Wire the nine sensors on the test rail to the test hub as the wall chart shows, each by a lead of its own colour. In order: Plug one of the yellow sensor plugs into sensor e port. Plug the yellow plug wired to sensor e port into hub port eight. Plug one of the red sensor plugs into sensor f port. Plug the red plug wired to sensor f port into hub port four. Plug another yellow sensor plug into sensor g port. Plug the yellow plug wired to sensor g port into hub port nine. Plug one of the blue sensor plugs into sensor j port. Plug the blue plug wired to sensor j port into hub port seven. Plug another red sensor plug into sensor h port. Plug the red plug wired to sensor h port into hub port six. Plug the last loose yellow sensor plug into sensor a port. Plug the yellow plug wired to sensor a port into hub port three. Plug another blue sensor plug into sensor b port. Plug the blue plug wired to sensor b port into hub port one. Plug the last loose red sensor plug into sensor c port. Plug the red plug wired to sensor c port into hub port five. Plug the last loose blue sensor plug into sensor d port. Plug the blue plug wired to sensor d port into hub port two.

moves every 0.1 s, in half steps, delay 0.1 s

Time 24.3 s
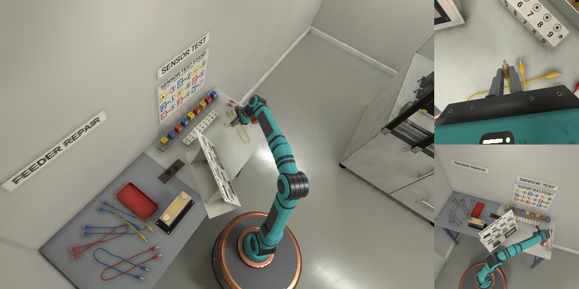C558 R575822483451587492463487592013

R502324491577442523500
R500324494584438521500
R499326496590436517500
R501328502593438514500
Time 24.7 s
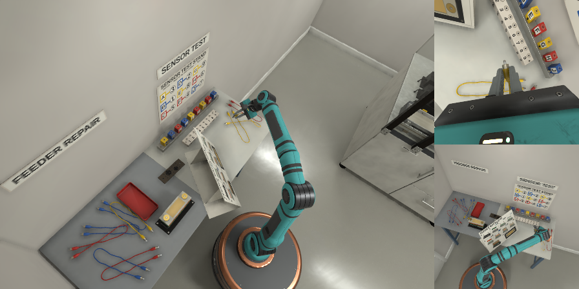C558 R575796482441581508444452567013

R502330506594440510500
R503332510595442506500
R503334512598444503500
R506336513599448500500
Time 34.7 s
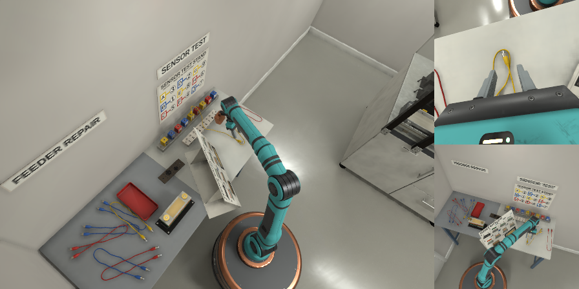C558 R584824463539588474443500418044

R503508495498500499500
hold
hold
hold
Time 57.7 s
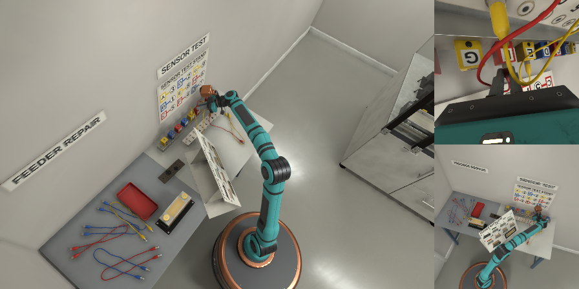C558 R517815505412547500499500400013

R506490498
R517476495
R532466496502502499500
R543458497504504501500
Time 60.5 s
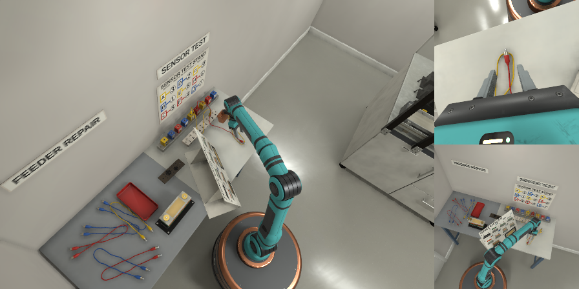C558 R587822464537589473439501421045

hold
hold
hold
hold
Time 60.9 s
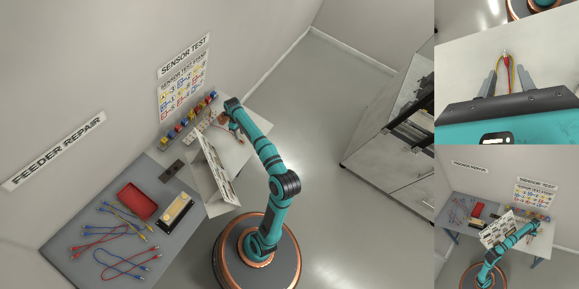C558 R588826463538588470439500421045

R510510489500504500482
R518522483500506500500
R527532476
R528536474500504500491
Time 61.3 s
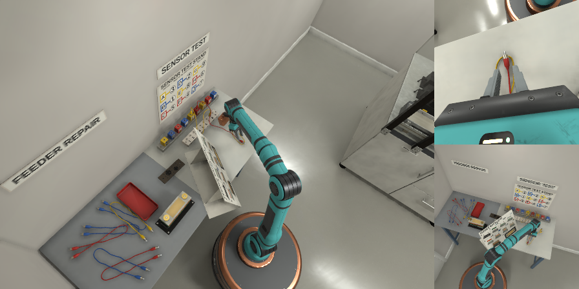C558 R589827462538588470438500422027

R525532477
R518526483
R514516490
R510510497
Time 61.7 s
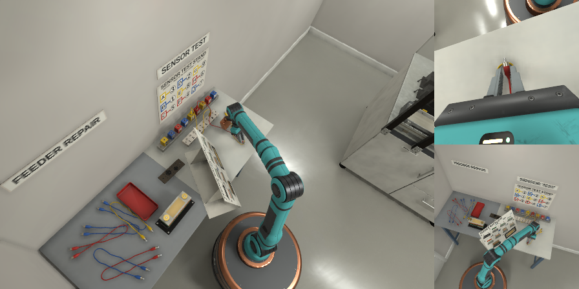C558 R593833459537588469437499423018

R509504502
R507502504
R505504505
R502506501
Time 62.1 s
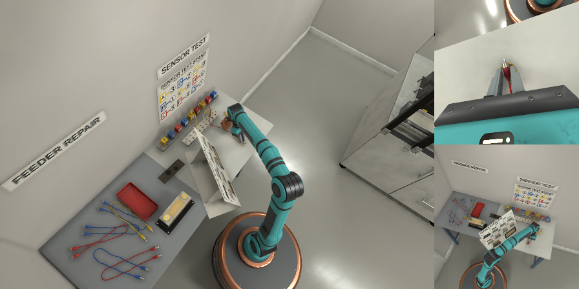C558 R594834459537588469437499423018

R502506499
R501504498502500499483
hold
hold
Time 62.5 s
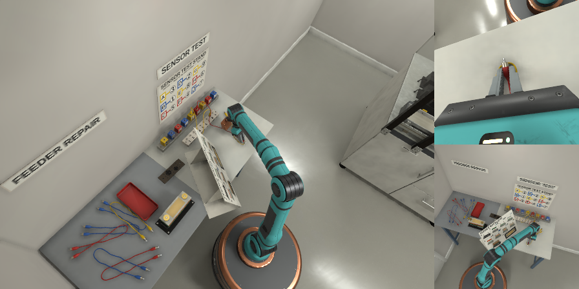C558 R594835460537588469437500423013

hold
R499498498
R499484498502500501500
R494468500505498505500
R480444503510494516500
R462428506516490527500
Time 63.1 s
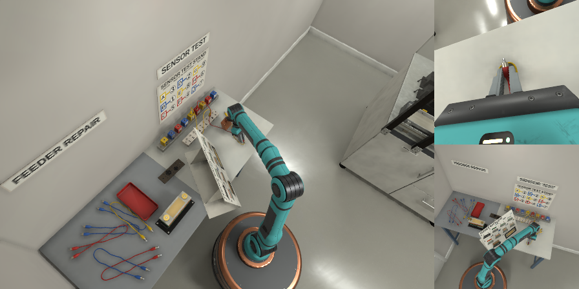C558 R594834460537588470437500423012

R442430509516484543500
R426440510516480558500
R412452511514476569500
R406462513513474573500
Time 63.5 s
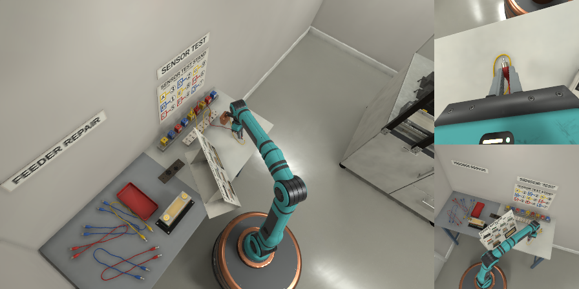C558 R587825461522595479443495418012

R400464514516472574500
R398464513518474576500
R394462514521474577500
R392462515523476577500
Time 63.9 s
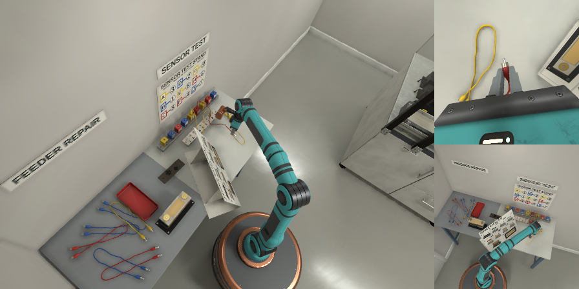C558 R573819464488598487459483410012

R389458518527480578500
R384456517529482577500
R380452518533486578500
R377448519537490577500
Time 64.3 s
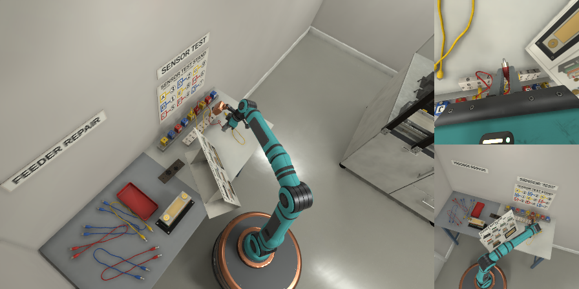C558 R556814466452588495477483404012

R373448522539496574500
R371450522538502573500
R378466523534506563500
R388486522527510553500
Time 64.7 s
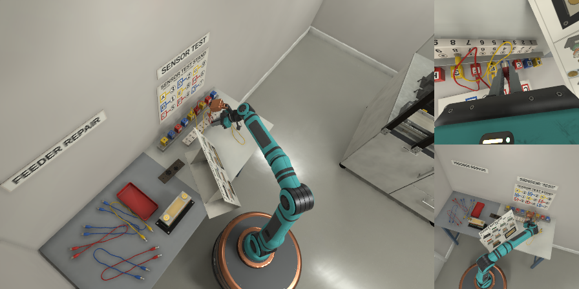C558 R538807470423563507486494401012

R407520517516508535500
R426546512506506521500
R452556505
R471548501497502505500
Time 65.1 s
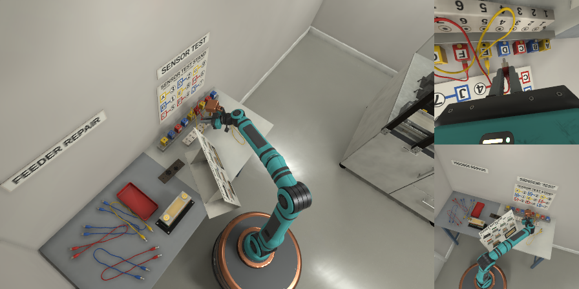C558 R522807473411543516483502402012

R487532497
R495518497
hold
hold
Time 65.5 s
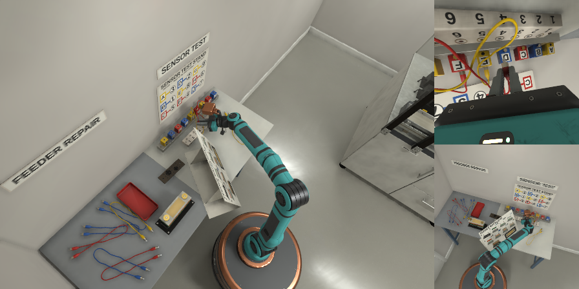C558 R519814474411542517482500402012

hold
hold
R503498497
R508500498
R512506497
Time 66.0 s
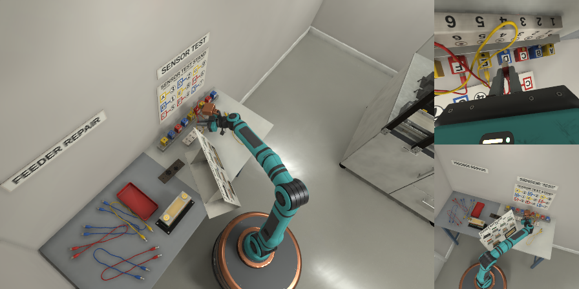C558 R519814474411542517482500402012

R512512497
R510524497
R505532497
R501534498
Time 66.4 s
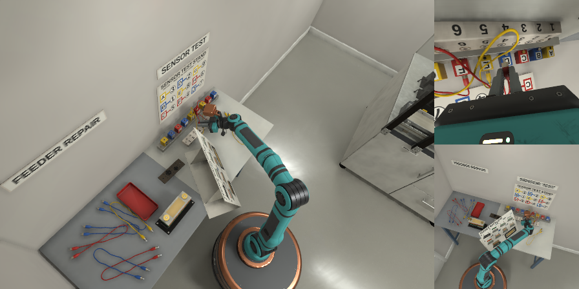C558 R520817473411542517482500402012

R498530499
R493522498499500498500
R489514499
R487506499
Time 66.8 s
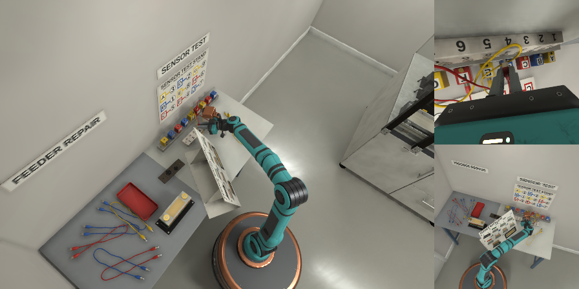C558 R520822474411542517482500402012

R487502499
R491502498
R495504497
R499508498
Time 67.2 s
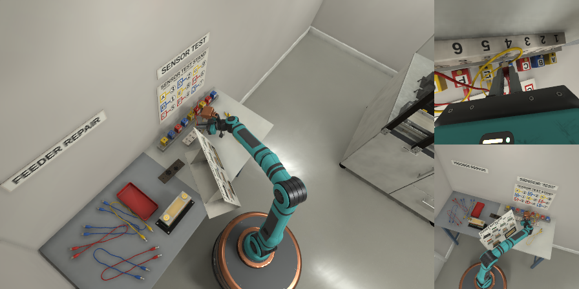C558 R518823474411543517482500402012

R501510498
R501514498
R501516498
R501520498500500500500
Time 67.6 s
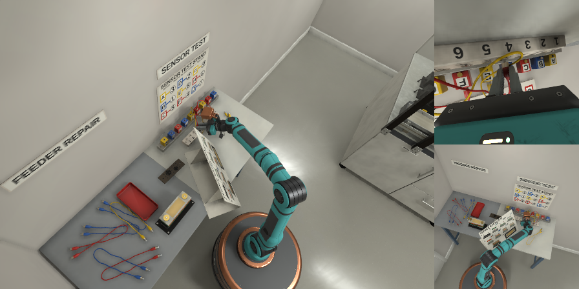C558 R518824474411542516482500402013

R501520498
hold
hold
hold
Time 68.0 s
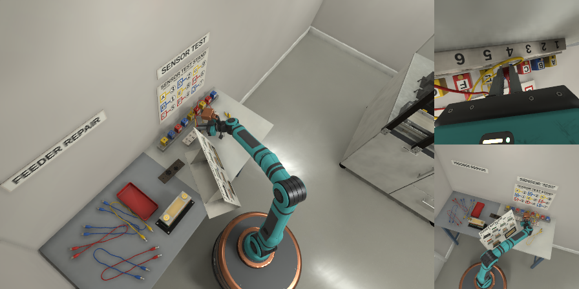C558 R518825474410541517482500402013

R499504498499500496514
R501498498499500496508
R508492498
R519478493
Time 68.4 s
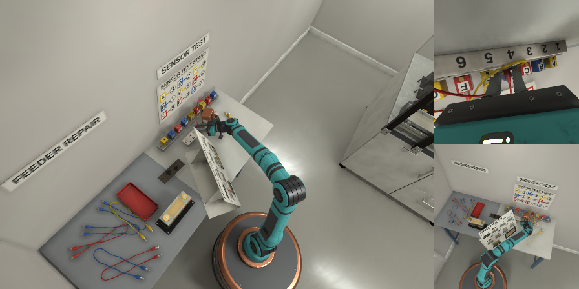C558 R518826474411542516482500402021

R533470491502502499500
R544462492502504501500
R554442494499510504500
R559426496491516506500
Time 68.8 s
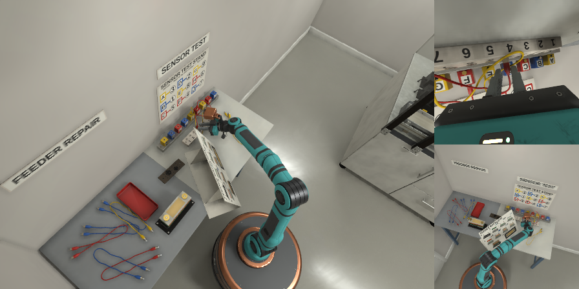C558 R523822473411542518481501402021

R556428501473524507500
R550440507456532506523
R540460512441536505500
R535476515437538505500
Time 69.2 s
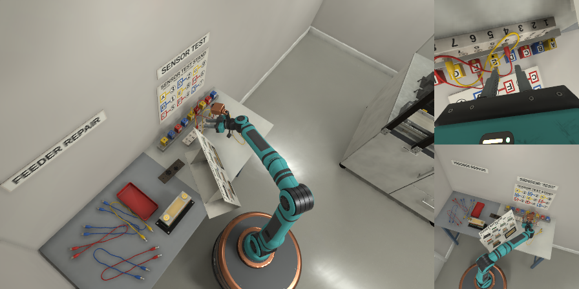C558 R531813474412542523469486406043

R533484516435538505500
R532492518435540503500
R530496519435542503500
R530498519436544503500
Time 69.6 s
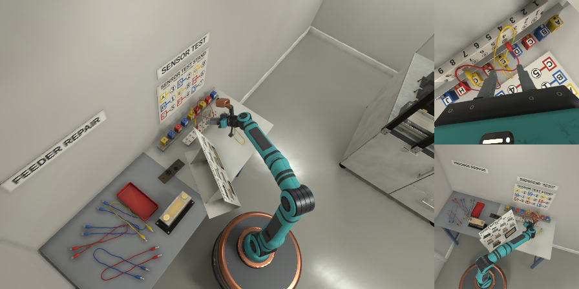C558 R536811477415547525453455424044

R530500519436544503500
R530500519439546504500
R530502519439548504500
R530502519441550504500
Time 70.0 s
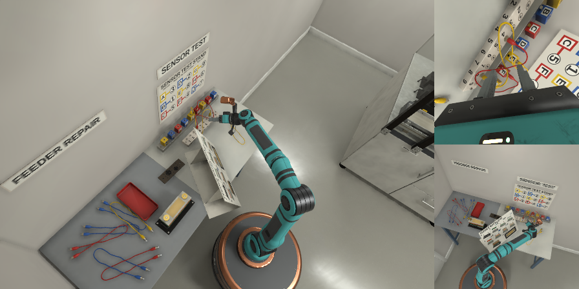C558 R540811480420554526440434455044

R530502519441550504500
R530502519443552505500
R530500521443552505500
R530500521446554506500
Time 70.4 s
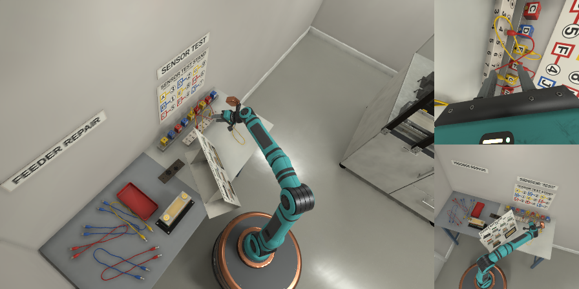C558 R545812483426561529435424494044

R530500521448556506500
R530502519448558506500
R530502519450558505500
R530500519450560507500
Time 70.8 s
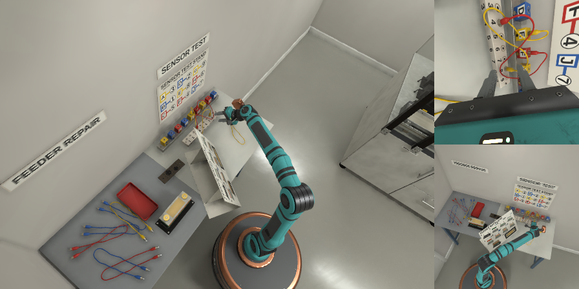C558 R550812486433567531442426534044

R530500521453560509500
R530502521455562508500
R530502521457562510500
R530500519457564510500
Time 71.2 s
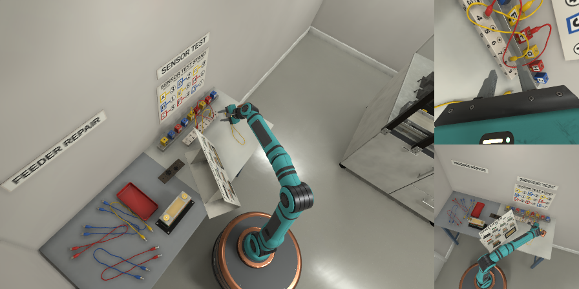C558 R554813490440572534461437567044

R530500519459564511500
R530498519461566510500
R530500521462566512500
R530500521464568512500
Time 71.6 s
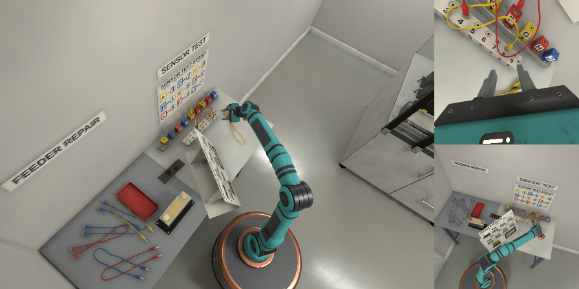C558 R559814493447577537491452587044

R530500521466568513500
R532500520468570513500
R532500518469570515500
R532502520471570514500
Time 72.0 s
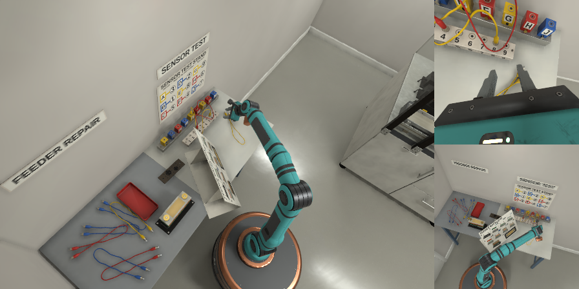C558 R563814497456580540526469591044

R530502521473570516500
R531506523475570515500
R531510523475570515500
R529520523477566514500
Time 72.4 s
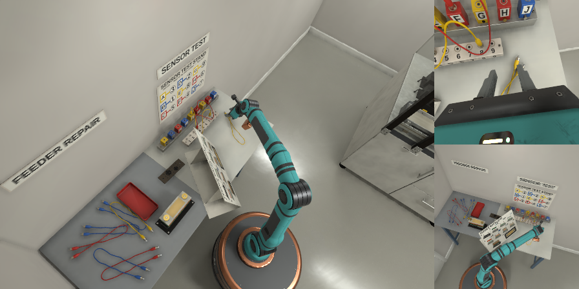C558 R568815500464583543560485579044

R525536524478558512500
R521548523482546509500
R513552519485530504500
R508546512
